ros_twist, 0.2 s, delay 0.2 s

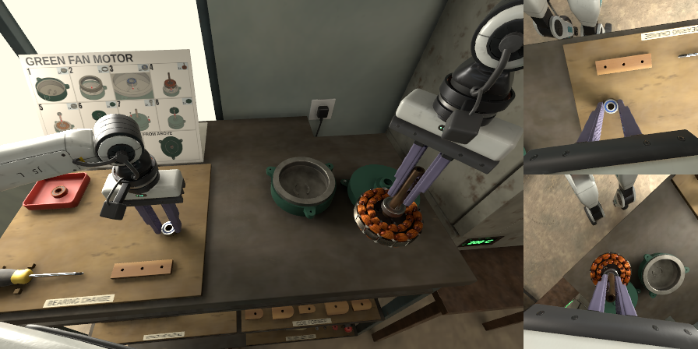R 454 -171 186, 0 0 -100, 56 83 0, 17. L 380 285 28, 0 1 -100, -29 96 1, 33. Base. Head 12 49. Camera 147 16 533, 64 14 -75, 21 -98 0

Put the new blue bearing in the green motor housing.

right_twist: {linear: {x: 0.000, y: 0.000, z: 0.000}, angular: {x: 0.00, y: 0.00, z: 0.00}}
right_gripper: {position: 0.000}
left_twist: {linear: {x: 0.009, y: -0.008, z: 0.099}, angular: {x: 0.00, y: 0.00, z: 0.00}}
left_gripper: {position: 0.000}
cmd_vel: {linear: {x: 0.000, y: 0.000}, angular: {z: 0.00}}
head: {pan: 0.00, tilt: 0.00}
